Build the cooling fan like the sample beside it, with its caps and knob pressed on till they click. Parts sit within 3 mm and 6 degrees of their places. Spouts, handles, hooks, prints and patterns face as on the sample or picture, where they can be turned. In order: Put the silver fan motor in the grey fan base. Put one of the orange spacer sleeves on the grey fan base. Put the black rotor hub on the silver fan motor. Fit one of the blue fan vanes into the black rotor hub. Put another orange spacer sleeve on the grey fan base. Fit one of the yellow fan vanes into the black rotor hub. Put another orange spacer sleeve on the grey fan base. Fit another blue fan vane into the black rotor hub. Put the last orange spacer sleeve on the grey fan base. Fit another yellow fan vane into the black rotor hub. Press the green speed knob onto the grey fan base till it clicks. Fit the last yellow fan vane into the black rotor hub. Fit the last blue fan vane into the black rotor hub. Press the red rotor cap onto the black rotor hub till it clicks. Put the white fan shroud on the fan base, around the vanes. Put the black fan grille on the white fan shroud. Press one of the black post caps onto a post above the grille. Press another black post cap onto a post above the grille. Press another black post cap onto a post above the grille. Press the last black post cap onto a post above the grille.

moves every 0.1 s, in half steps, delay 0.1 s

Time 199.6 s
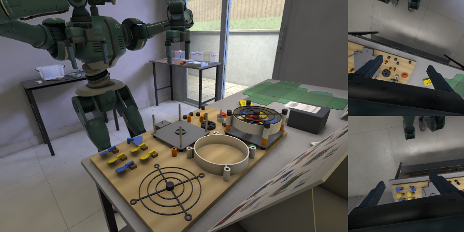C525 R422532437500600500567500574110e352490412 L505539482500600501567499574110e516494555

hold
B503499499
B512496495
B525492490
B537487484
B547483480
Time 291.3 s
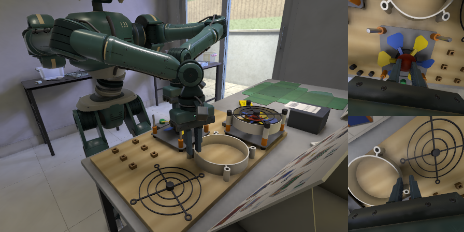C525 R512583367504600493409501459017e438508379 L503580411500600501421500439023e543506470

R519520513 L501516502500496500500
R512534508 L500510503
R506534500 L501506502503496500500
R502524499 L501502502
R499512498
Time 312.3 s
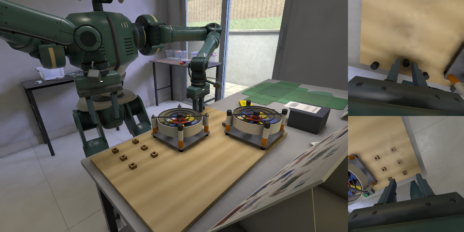C525 R449561379500600500414501449050e380482361 L524595455500600501433501426029e549512521

hold
hold
L500500500500500500471
hold
hold
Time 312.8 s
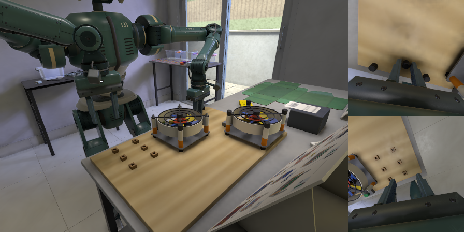C525 R449561379500600500414501449050e380482361 L524596456500600501433501426019e549513520

hold
hold
hold
L500484494
L501466486
Re500498500 L502446459e505474469
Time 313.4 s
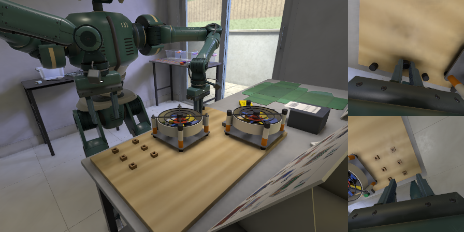C525 R449561379500600500414501449050e380482361 L525594455500600501433501426016e549512520

L503434429
L505430404
L506436393
L506442387
L506452387
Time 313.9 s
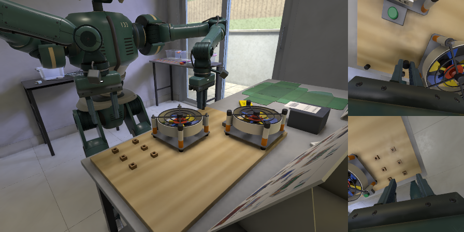C525 R449561379500600500414500449050e380482361 L526577433500600501433501426016e551506503

L504466400e486482412
L504478418e485486429
L504492446e488494455
L503506469
L501510489
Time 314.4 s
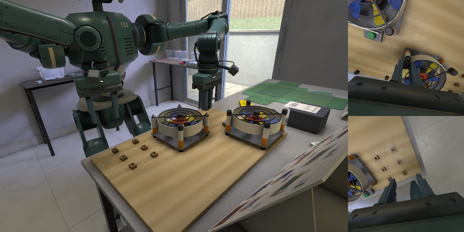C525 R449561379500600500414500449050e380482361 L527571411500600501433501426016e548502482

L500506497
hold
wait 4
L501500502
hold
hold
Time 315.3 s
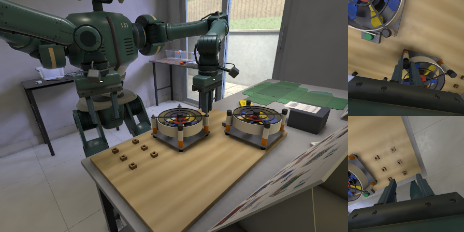C525 R449561379500600500414501449050e380482361 L527572410500600501433501426016e547502481

hold
L498504501
L498506501
L500508500
L500510500
L500510500
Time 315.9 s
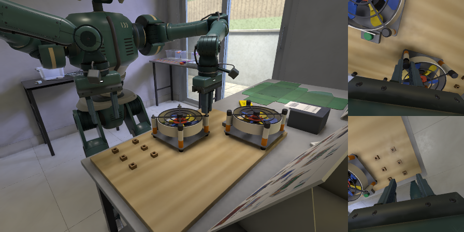C525 R449561379500600500414501449050e380482361 L527573411500600501433501426016e547503481

L500512500
L500520500
L501526502
L500526503
hold
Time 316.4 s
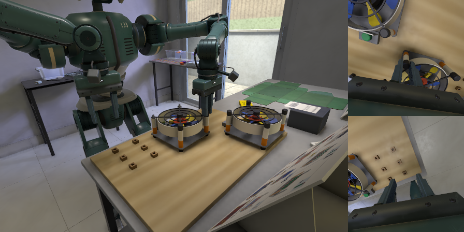C525 R449561379501600500414501449050e380482361 L527575410501600500433501426016e547504480

hold
hold
L500516503
L500510503
L500506503
L500502503501500502510
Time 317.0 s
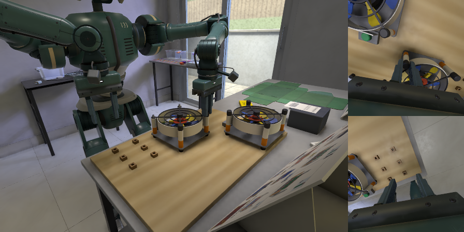C525 R449561379500600500414501449050e380482361 L527575410501600500433501426016e547504481

L500500503
hold
hold
L502496499
L502486499
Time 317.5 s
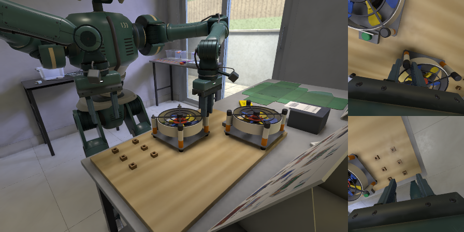C525 R449561379500600500414501449050e380482361 L527575411500600501433501426026e547504481

L500474503500500500503
L491468518500504500500
L481472537500510500500
L469488566500518500500
L459506590500524500500
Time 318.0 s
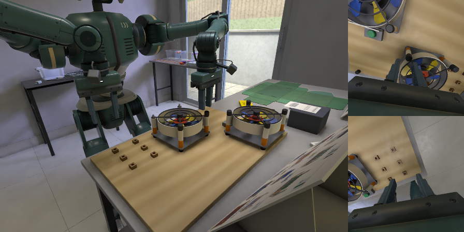C525 R449561379500600501414501449050e380482361 L525569414500600501430501428029e548502484

L453522603500526500500e511506572
L450536602500526500500e507510567
L454550594500524500500e504516557
L462558582501522502500e503528550
L473560557501516502500e503528531
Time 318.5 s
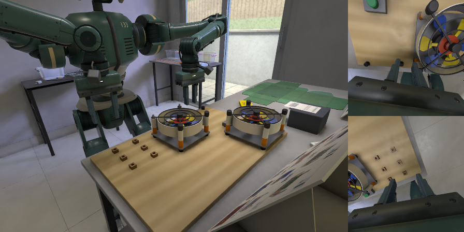C525 R449561379500600501414501449050e380482361 L513576440501600500416501446029e551504502

L483558535501510502500
L491544518
L497530505500502500500
L500514500
hold
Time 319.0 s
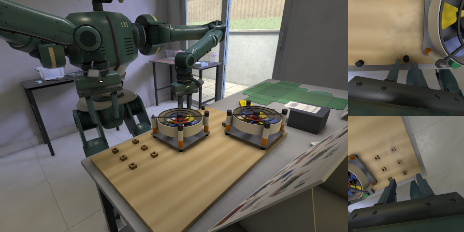C525 R449561379500600500414501449050e380482361 L509589449500600501411500454029e551510506

L500500500
hold
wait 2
L500514500
L500530500
L500534500
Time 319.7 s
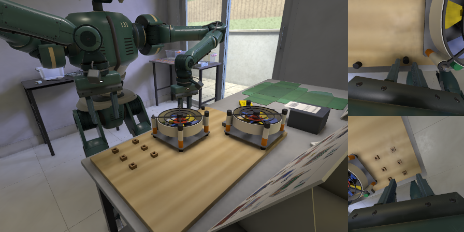C525 R449561379500600500414501449050e380482361 L509591449500600500411500454029e551511506

L502526499
L500516500
hold
hold
L500498500500500500471
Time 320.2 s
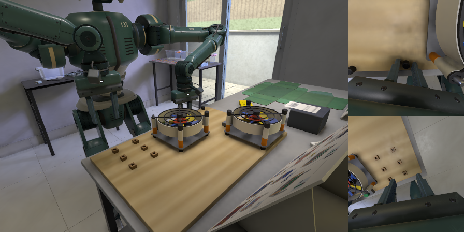C525 R449561379500600500414501449050e380482361 L509596449500600501411500454029e551513504

hold
L500500500
hold
hold
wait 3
L500484500
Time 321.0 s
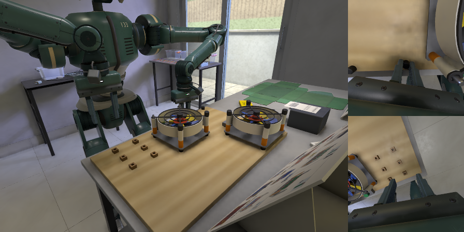C525 R449561379500600500414501449050e380482361 L509596449500600501411500454016e551513504

L499462498
L492430491
L483404480e497450481
L468396459e497444453
L453404438
